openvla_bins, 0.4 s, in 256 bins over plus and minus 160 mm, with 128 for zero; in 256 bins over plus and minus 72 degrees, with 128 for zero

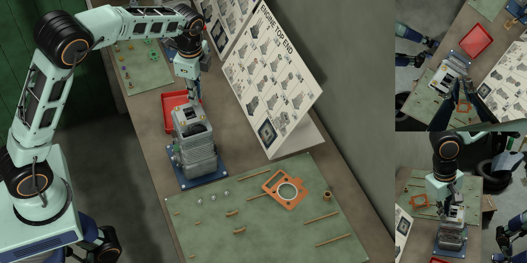R -6 -101 1586, 7 59 80, 37 -76 53, 12. Base. Camera 1469, -7 -60 -80

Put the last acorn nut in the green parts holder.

128 126 125 128 124 123 0 128 128 128
